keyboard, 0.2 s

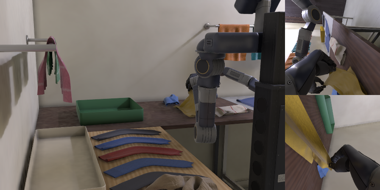R 303 348 2001, -31 72 61, -95 -20 -25, 0, tips 14 40 125, 20 50 126, 4 49 126, -13 47 122, -28 49 109. L 362 384 1759, -16 67 72, -96 5 -26, 0, tips 14 -45 125, 21 -56 127, 4 -47 126, -13 -47 121, -28 -49 109. Base. Camera 468, 0 19 98, 100 0 0

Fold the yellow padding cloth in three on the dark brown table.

R> d2 f6 l1 L> d2 f5 w1
